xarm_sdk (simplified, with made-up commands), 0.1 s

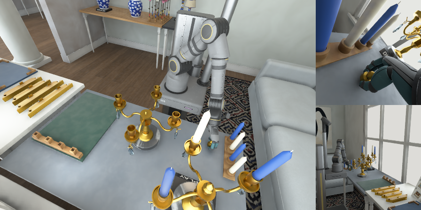R 334 272 5, 0 1 -100, 97 26 0, 22, tips 13 21 104, 20 55 105, 5 56 105. Base. Camera 812 114 656, -69 -20 -70, -34 94 7
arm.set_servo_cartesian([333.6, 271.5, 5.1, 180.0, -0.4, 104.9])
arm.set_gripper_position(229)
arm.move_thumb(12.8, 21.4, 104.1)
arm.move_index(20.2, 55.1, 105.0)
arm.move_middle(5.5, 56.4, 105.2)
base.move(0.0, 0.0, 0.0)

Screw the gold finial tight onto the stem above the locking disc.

arm.set_servo_cartesian([333.6, 271.9, 6.8, 180.0, -0.4, 104.9])
arm.set_gripper_position(70)
arm.move_thumb(13.8, 28.4, 103.1)
arm.move_index(19.4, 51.9, 104.3)
arm.move_middle(5.5, 51.4, 104.2)
base.move(0.0, -0.1, 0.0)
